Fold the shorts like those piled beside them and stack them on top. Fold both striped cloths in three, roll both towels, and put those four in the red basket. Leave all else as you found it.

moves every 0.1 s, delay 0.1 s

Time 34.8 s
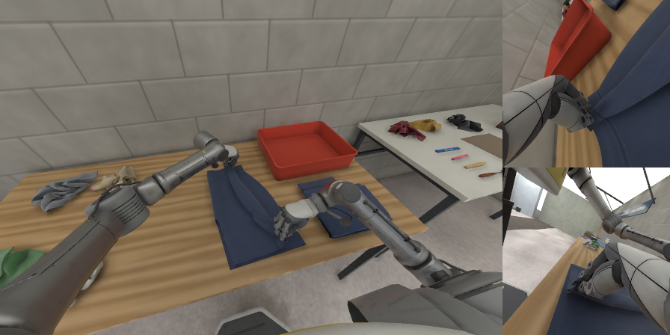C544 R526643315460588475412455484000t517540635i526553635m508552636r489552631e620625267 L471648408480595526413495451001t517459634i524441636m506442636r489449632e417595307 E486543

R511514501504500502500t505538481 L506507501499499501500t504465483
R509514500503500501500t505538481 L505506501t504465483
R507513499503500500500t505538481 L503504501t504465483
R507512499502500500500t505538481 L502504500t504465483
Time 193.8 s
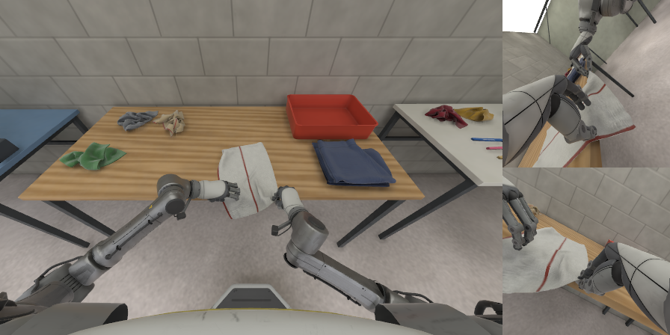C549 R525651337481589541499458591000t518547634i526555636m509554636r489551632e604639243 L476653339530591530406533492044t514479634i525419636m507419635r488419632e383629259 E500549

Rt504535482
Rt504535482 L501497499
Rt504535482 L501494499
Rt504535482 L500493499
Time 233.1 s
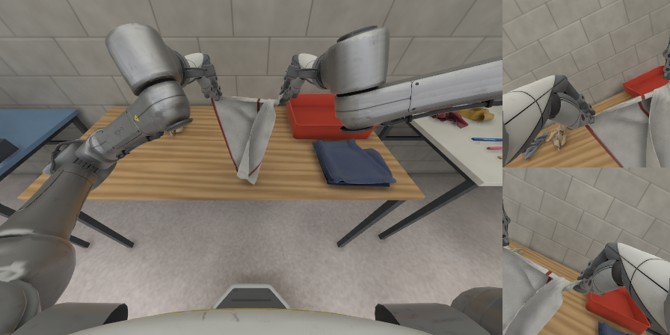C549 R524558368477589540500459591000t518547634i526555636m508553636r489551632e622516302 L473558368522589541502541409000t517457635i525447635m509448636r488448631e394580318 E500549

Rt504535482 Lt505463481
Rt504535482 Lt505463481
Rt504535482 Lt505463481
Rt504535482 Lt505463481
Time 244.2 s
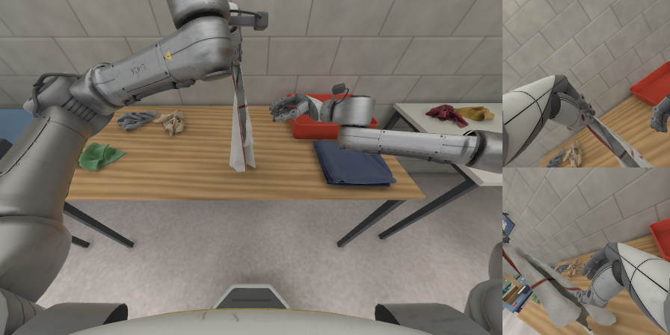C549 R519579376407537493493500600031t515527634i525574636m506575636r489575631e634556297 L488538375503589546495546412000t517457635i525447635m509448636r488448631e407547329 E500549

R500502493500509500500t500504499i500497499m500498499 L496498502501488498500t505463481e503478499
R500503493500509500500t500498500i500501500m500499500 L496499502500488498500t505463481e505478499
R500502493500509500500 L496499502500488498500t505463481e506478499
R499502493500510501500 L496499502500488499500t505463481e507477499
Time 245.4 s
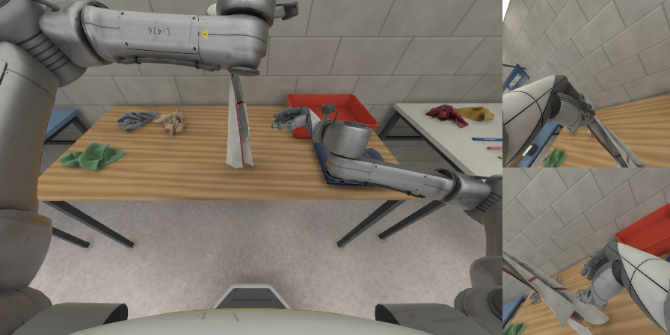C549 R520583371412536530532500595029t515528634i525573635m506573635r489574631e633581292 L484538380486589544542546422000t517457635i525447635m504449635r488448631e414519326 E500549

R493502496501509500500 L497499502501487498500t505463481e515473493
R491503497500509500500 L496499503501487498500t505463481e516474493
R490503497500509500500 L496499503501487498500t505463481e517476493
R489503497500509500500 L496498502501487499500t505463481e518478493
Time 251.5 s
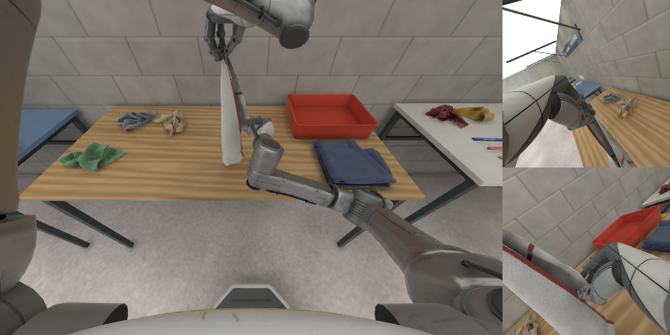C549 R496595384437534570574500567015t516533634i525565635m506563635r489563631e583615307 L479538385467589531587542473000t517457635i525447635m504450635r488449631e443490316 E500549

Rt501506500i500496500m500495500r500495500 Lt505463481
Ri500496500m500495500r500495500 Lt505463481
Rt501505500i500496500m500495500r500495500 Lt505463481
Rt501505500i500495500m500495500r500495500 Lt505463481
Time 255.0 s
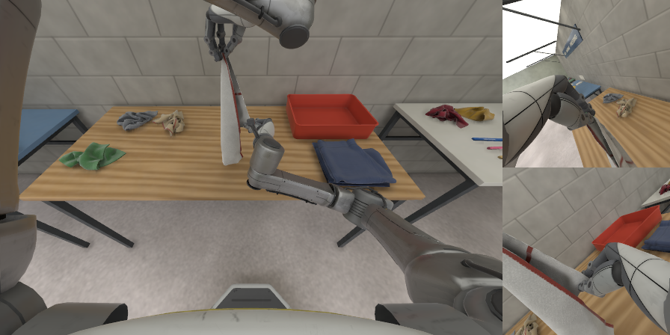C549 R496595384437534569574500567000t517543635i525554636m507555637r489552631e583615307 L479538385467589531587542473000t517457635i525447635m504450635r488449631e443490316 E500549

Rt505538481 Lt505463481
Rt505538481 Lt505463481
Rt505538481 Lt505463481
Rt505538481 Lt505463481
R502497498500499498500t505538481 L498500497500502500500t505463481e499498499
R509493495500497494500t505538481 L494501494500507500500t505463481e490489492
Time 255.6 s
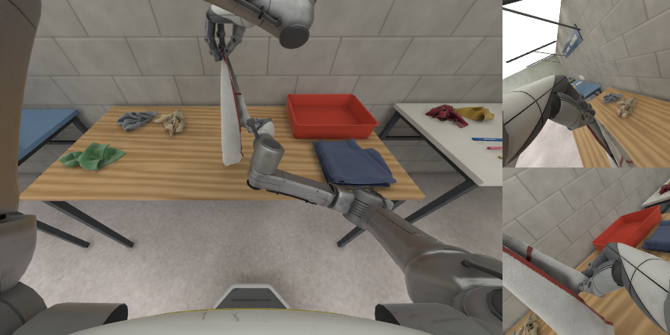C549 R496595384437534570574500567000t517543635i525554636m507555637r489552631e583615307 L479538385467589531587542473000t517457635i525447635m504450635r488449631e443490316 E500549

R515489491500495490500t505538481 L491502490500512499500t505463481e481482486
R517487490499493488500t505538481 L489502488500515499500t505463481e477481483
R516487490499493487500t505538481 L489502488499515499500t505463481e476484484
R516487491499493487500t505538481 L490504489499515499500t505463481e474491488
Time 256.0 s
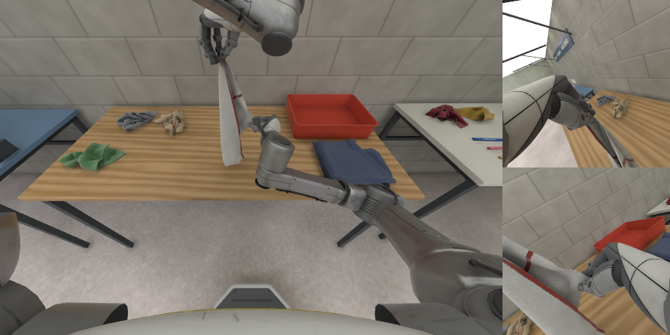C549 R501592381437542565569492572000t517543635i525554636m507555637r489552631e591610308 L476539383472589535582541460000t517457635i525447635m504450635r488449631e437483310 E500549

R516486492499493488500t505537481 L491505490499515499500t505463481
R516485492499493488500t505537481 L491506489500515499500t505463481
R515485491499494487500t505537481 L491506489500515499500t505463481
R514484491499494487500t505537481 L492506489500514499500t505463481
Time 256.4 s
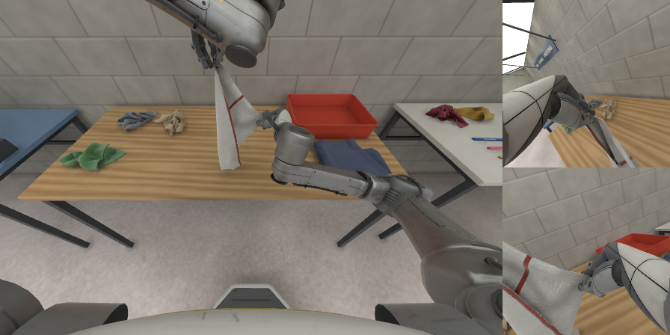C549 R508587378439554558559482579000t517544635i525554636m507555637r489552631e601601310 L473541379481590539572540443000t517457635i525447635m504450635r488449631e425480305 E500549

R513484491499493488500t505537481e521471502 L493507489499514499500t505463481
R513484491499493488500t505537481e521469502 L493508489499515499500t505463481
R513484491499493488500t505536481 L493508490499515499500t505463481
R511483491499493488500t505536481i494479490 L494508490500515499500t505463481
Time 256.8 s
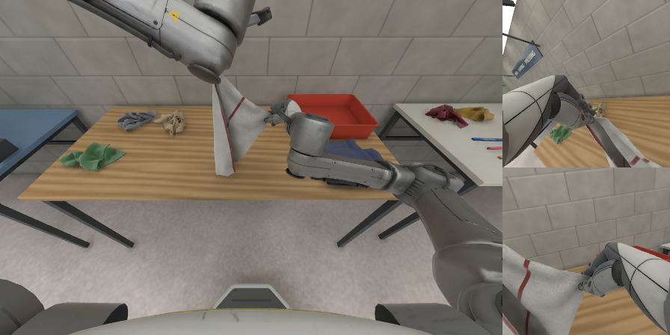C549 R514582375445565552548473584000t517544635i525554636m507554637r489552631e610590311 L471544375490590542559539429000t517457635i525447635m504450635r488449631e412482303 E500549

R510482491499493488500t505536481 L495508490500515499500t505463481
R511482491499494487500t505536481m499487492 L495509489499515499500t505463481e472510493
R511482491499494487500t505536481i494480490 L495509489499515499500t505463481e472511492
R509481490499493488500t505536481 L497509489500515499500t505463481e473513493
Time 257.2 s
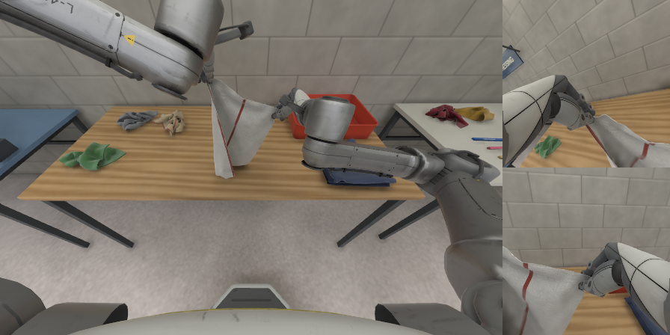C549 R520575371452575546534467588000t518545634i526554636m506553637r489552631e616578311 L469548371500591542543538418000t517457635i525447635m504450635r488449631e400485299 E500549

R508482491499493488500t504535482 L498510490500515499500t505463481e473516493
R508481491499493488500t504534482 L498510490500515499500t505463481e474517493
R508481491499493487500t504534482 L498511490499515499500t505463481e474518493
R507481491499493488500t504534482 L499511490499515499500t505463481e476517493
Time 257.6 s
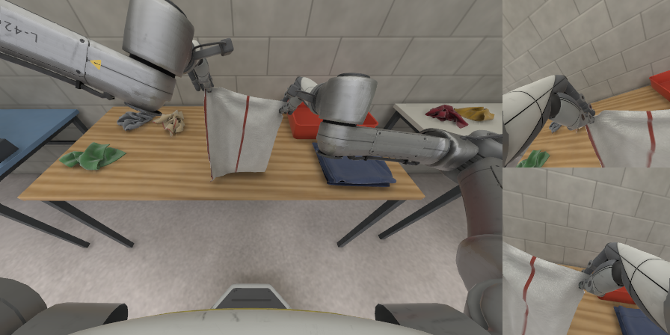C549 R524568368462583541519464591000t518547634i526556636m504552635r489551631e621565310 L469553368510591541525538411000t517457635i525447635m504450635r488449631e389491296 E500549

R505481491499494488500t504534482 L500511491500515499500t505463481e477517493
R505481490499494488500t504534482 L501510490500515498500t505464481
R505483492499494489500t504534483 L501509491500513498500t505464481
R503490495t504533482 L500505495500507499500t505464481
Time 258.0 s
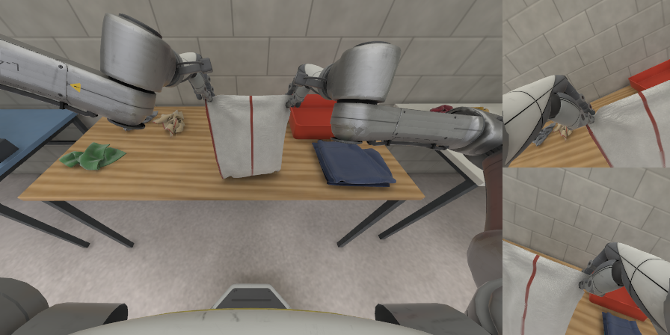C549 R527561364474589537505462593000t518547634i526556636m504552635r489551631e624553309 L469558364519591537506537407000t517457635i525447635m504450635r488449631e379498292 E500549

R501496498t504533482 Lt505464481
Rt504533482 Lt505464481
Rt504533483 Lt505464481
Rt504533483 Lt505464481
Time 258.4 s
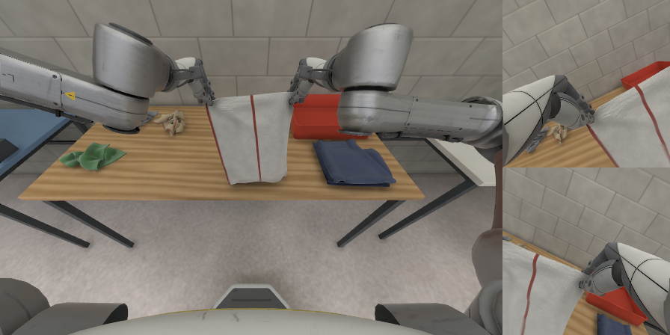C549 R528559363477591536500463593000t518547634i526556636m504552635r489551631e624550309 L469559363522591536500537407000t517457635i525447635m504450635r488449631e377500291 E500549

Rt504533482 Lt505464481
Rt504533482 Lt505464481
Rt504533482 Lt505464481
Rt504533482 Lt505464481
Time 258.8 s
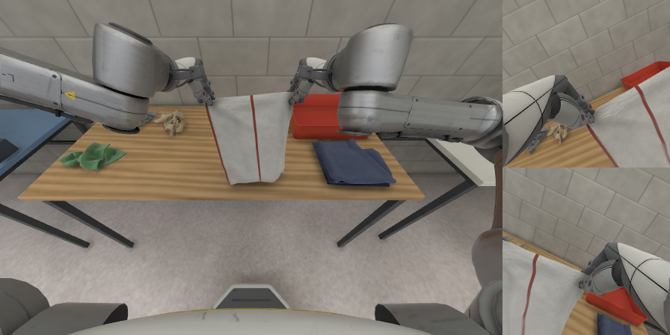C549 R528559363477590536500463593000t518547634i526556636m504552635r489551631e624550309 L469559363522591536500537407000t517457635i525447635m504450635r488449631e377500291 E500549

Rt504533482 Lt505464481
Rt504533482 Lt505464481
Rt504533482 Lt505464481
Rt504533482 Lt505464481
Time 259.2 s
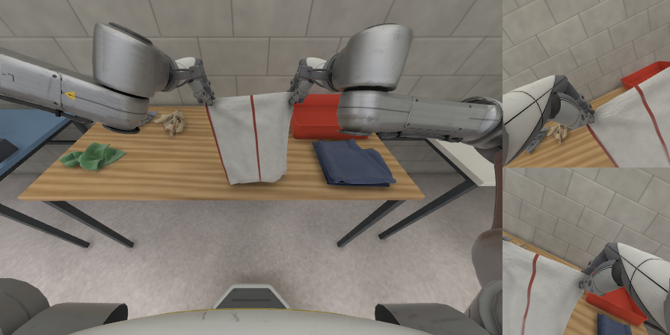C549 R528559363477591536500463593000t518547634i526556636m504552635r489551631e624550309 L469559363522591536500537407000t517457635i525447635m504450635r488449631e377500291 E500549

Rt504533482 Lt505464481
Rt504533482 Lt505464481
Rt504533482 Lt505464481
Rt504533482 Lt505464481
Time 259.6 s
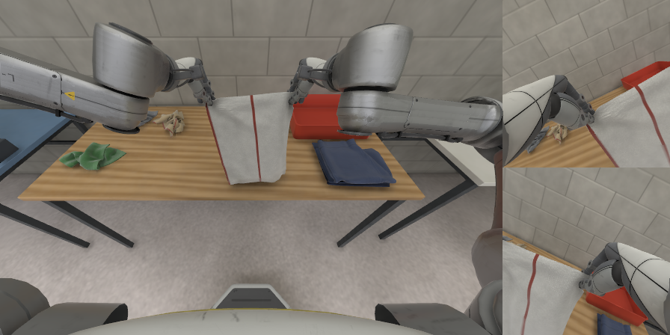C549 R528559363477590536500463593000t518547634i526556636m504552635r489551631e624550309 L469559363522591536500537407000t517457635i525447635m504450635r488449631e377500291 E500549

Rt504533482 Lt505464481
Rt504533482 Lt505464481
Rt504533482 Lt505464481
Rt504533482 Lt505464481
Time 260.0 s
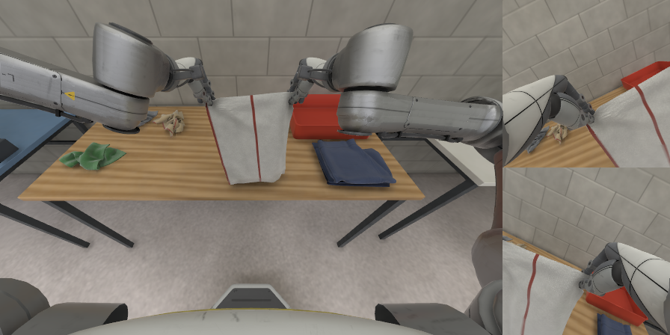C549 R528559363477590536500463593000t518547634i526556636m504552635r489551631e624550309 L469559363522591536500537407000t517457635i525447635m504450635r488449631e377500291 E500549

Rt504533482 Lt505464481
Rt504533482 Lt505464481
Rt504533482e502496499 Lt505464481
Rt504533482e505480494 Lt505464481
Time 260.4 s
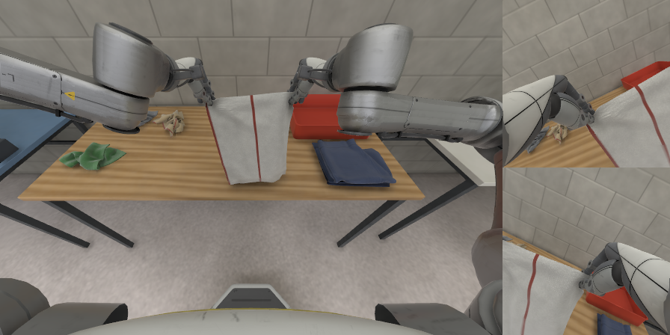C549 R528559363477591536500463593000t518547634i526556636m504552635r489551631e624550309 L469559363522591536500537407000t517457635i525447635m504450635r488449631e377500291 E500549

Rt504533482e506465490 L500499498500501500500t505464481
R500499498t504533482e507458487 Lt505464481
Rt504533482e504458487 Lt505464481
Rt504533482e502460487 Lt505464481
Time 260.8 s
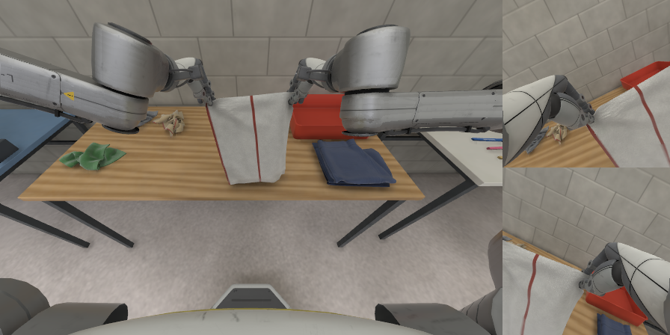C549 R528559363477590536500463593000t518547634i526556636m504552635r489551631e626538306 L469559363523591536500537407000t517457635i525447635m504450635r488449631e376500291 E500549

Rt504533482e500462487 Lt505464481
Rt504533482e498464488 Lt505464481
Rt504533482e495466489 Lt505464481
Rt504533482e494466489 Lt505464481
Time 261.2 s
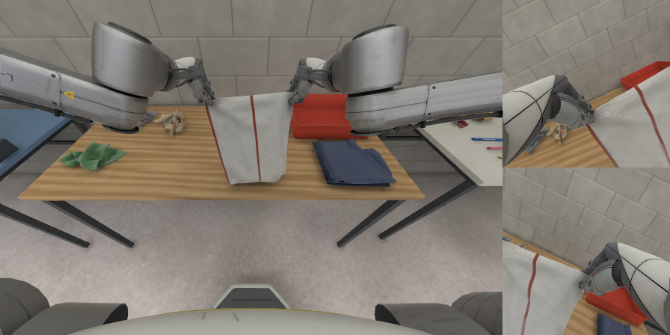C549 R528559363477590536500463593000t518547634i526556636m504552635r489551631e627522300 L469559363523591536500537407000t517457635i525447635m504450635r488449631e376500291 E500549

Rt504533482e493467489 Lt505464481
R501499497499497500500t504533482e496473487 L500499497499502500500t505464481
R501499493496492501500t504533482 L499499494496507498500t505464481
R502499490493488503500t504533482 L499499491494512496500t505464481
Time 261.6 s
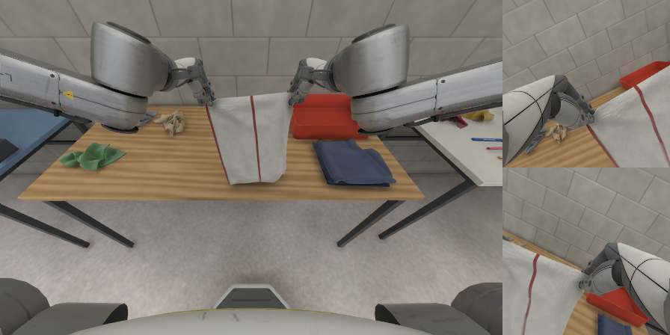C549 R528559363476591534497464593000t518547634i526556636m504552635r489551631e625509295 L470559362523591534498536407000t517457635i525447635m504450635r488449631e376500291 E500549

R502498489493487505500t504533483 L498498489493514495500t505464481
R502498489493486505500t504533483 L498499488493514496500t505464481
R501499489493486504500t504533483 L498499488493514496500t505464481
R501499489492486504500t504533482 L499499489493514495500t505464481
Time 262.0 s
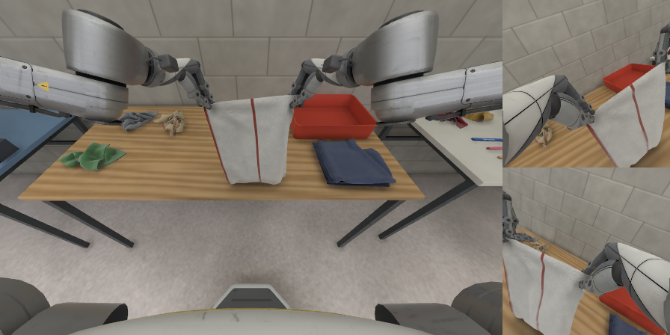C549 R528559358466592519481473594000t518548634i526557636m504552636r489551631e630509287 L469559358534592519481527405000t517456635i525447635m504450635r488449631e370502284 E500549

R501500489492486505500t504533482i494477489 L499499489492514495500t505464481
R501499488494488505500t504533482 L499499489493512496500t505464481e500491489
R501499486496492503500t504533482 L500499486496508497500t505464481e500492491
R501500484498495501500t504533482 L500499484498504499500t505464481
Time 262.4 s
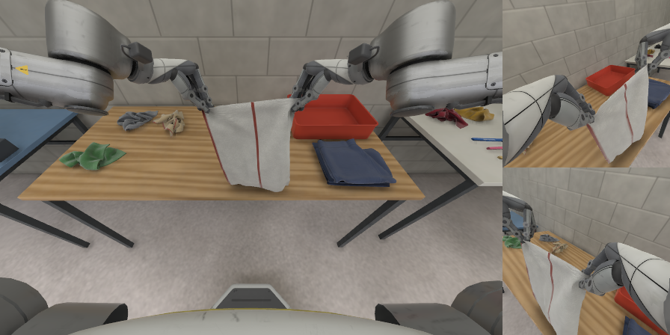C549 R528559353458591504466480592000t518548634i526557636m504552636r489551631e634508281 L469559353542591503466519408000t517456635i525447635m504450635r488449631e367501278 E500549

R500500483498497501500t504533482 L499500483499503499500t505464481
R500501483498497501500t504533482 L499501483499503499500t505464481
R500500484499497501500t504533482e502497492 L500501484498503499500t505464481
R500500485499497500500t504533482e499492492 L500501485498502500500t505464481
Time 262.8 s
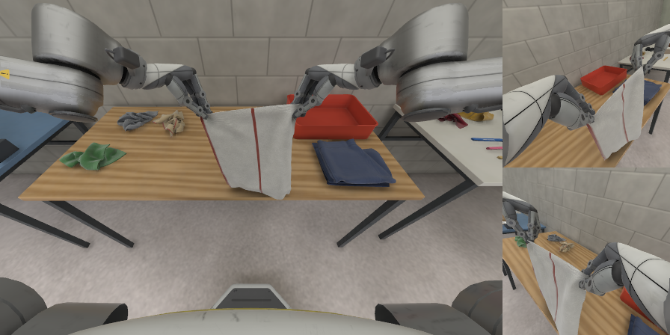C549 R528560347456590499462482591000t518548634i526557636m504552636r489551631e635508278 L469560346544590500462518409000t517456635i525447635m504450635r488449631e365501274 E500549

R499500486499497500500t504533482e494481490 L500501486498502500500t505464481
R499501487499498501500t504533482e486466487 L501501486499503499500t505464481e506485492
R499500486499498501500t504533482e480456483 L500500486499503499500t505464481e515469488
R501500484498497501500t504533482e480460483 L500500485499503500500t505464481e518465486
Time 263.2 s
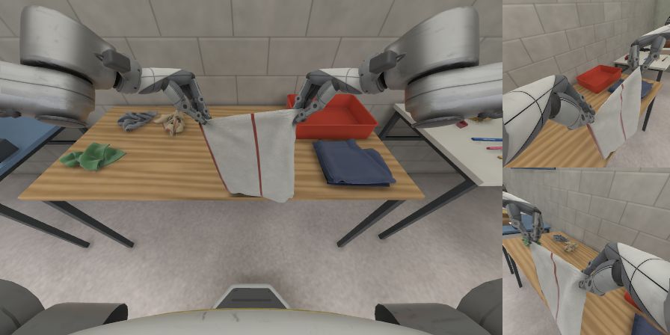C549 R528560341455589497459483590000t518548634i526557636m504552636r489551631e634501273 L470560341545589496459517410000t517456635i525447635m504450635r488449631e365499271 E500549

R502507487t504533482e488480493 L499507487499502500500t505464481e511482494
R502518493t504533482e498502507 L500517492t505464481e501502507
R501526498t504533482e505517516 L500525498t505464481e494517516
R500528500t504532482e508523518 L500528501t505464481e492523518
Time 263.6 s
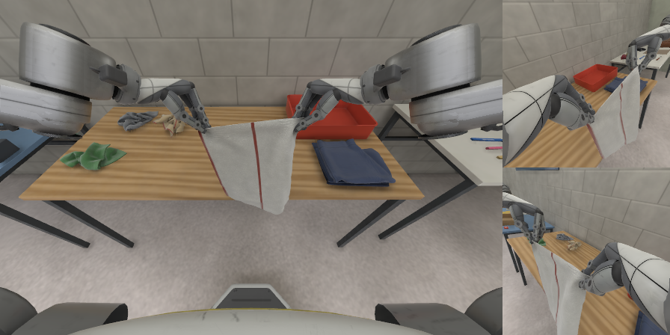C549 R528565338455589495457484589000t518548634i526557636m504552636r489551631e629492270 L469565337544589495457516411000t517456635i525447635m504450635r488449631e369492269 E500549

R500527499t504532482e508525517 L499527499t505464481e491525517
R500526497t504532482 L499526497t505464481e491525516
R500526496t504533483 L500526496t505464481
R500526497t504533483 L500526497t505464481
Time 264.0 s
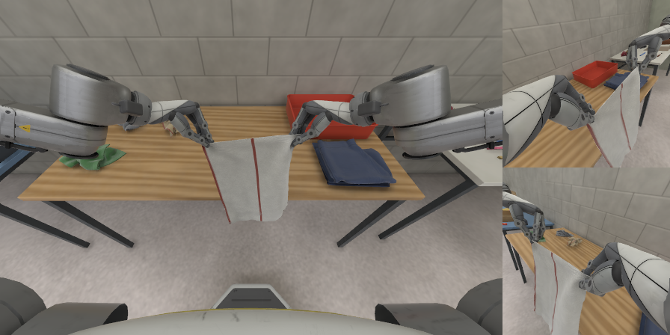C549 R528576337455589494457484589000t518548634i526557636m504552636r489551631e633502276 L469576337544589495457516411000t517456635i525447635m504450635r488449631e365501275 E500549

R501525499500500500500t504533483 L500525499t505464481
R500525500500500499500t504532482 L500525499500499500500t505464481
R500524499501501499500t504532482 L500524499500499501500t505464481
R500523499501501499500t504532482 L500523499501499501500t505464481
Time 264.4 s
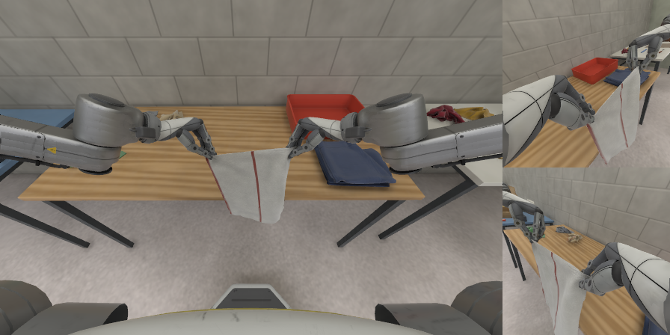C549 R528587337456590494457485589000t518548634i526557636m504552636r489551631e635512282 L469587336544590495458516411000t517456635i525447635m504450635r488449631e363512281 E500549

R500523499501501499500t504532483 L500523499501499501500t505464481
R500523500t504533483 L500523499501499501500t505464481
R500523500501501499500t504533483 L500523500t505464481e502516513
R500523499t504532483 L500523500501499501500t505464481e503516513
